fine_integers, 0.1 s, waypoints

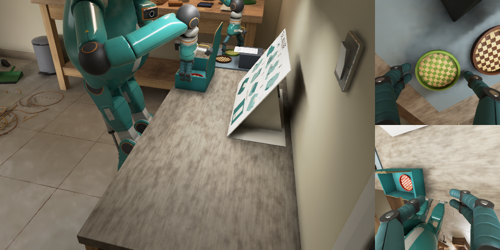R 390 -243 946, -5 38 -92, -1 -92 -38, 47, tips 0 -33 145, 12 31 146, -12 32 147. L 492 367 828, 0 0 -100, -64 -77 0, 103, tips 0 61 145, 12 -59 147, -12 -60 147. Base. Camera 610 -1202 1383, -18 80 -57, 97 24 2
38972,-24320,94595,-27502,-5,785,4702,0,-3269,14511,1152,3133,14635,-1151,3154,14660,49186,36699,82779,-29538,10649,46,10350,0,6111,14537,1151,-5946,14663,-1152,-5951,14654,0,0,0

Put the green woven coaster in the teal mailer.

38976,-24364,94636,-27560,-76,712,4719,0,-3269,14496,1151,3169,14641,-1152,3192,14623,49187,36701,82628,-29482,10745,-10,10398,0,6064,14528,1151,-5931,14657,-1152,-5936,14648,-51,-25,-1
